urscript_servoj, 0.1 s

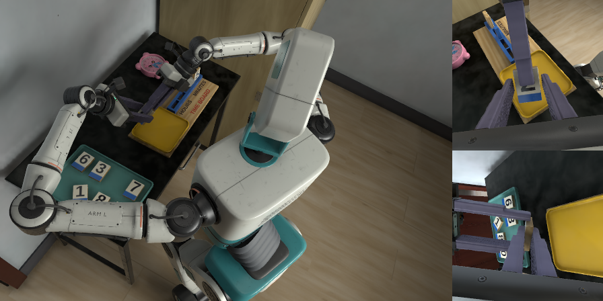R joints 102 29 -95 99 -60 48 62, 445 85 144, 0 71 -71, 0 -71 -71, 11. L joints 99 58 -92 106 -52 62 -49, 444 102 142, 0 -70 -71, -100 0 0, 49. Torso joints 197. Base. Camera -150 453 1072, 31 -45 -84, -61 -77 19
servoj([1.7769, 0.5027, -1.6562, 1.7357, -1.0528, 0.8316, 1.0862]) # right
rq_move(233) # right
servoj([1.7328, 1.0089, -1.6015, 1.8467, -0.9009, 1.0837, -0.8490]) # left
rq_move(158) # left
set_torso([0.197])
set_base([0.000, 0.000, 0.0000])

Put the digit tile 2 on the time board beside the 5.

servoj([1.7794, 0.5053, -1.6534, 1.7352, -1.0498, 0.8357, 1.0839]) # right
rq_move(255) # right
servoj([1.7335, 1.0163, -1.5990, 1.8456, -0.8970, 1.0916, -0.8546]) # left
rq_move(144) # left
